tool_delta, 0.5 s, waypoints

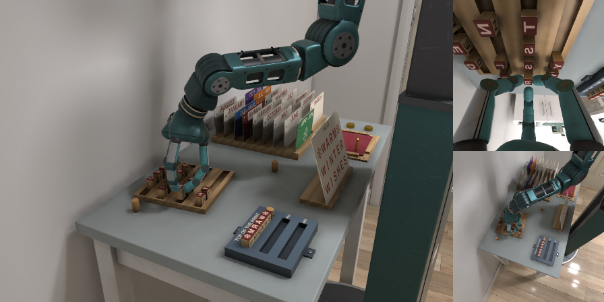R -105 421 732, -15 91 -38, 64 -20 -74, 16, tips 0 -18 152, 14 8 152, -12 7 151. Base. Camera 472, -1 43 90, 100 1 0

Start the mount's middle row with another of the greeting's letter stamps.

R497553482500499502497t500501499i498498499m500500500 B500500500
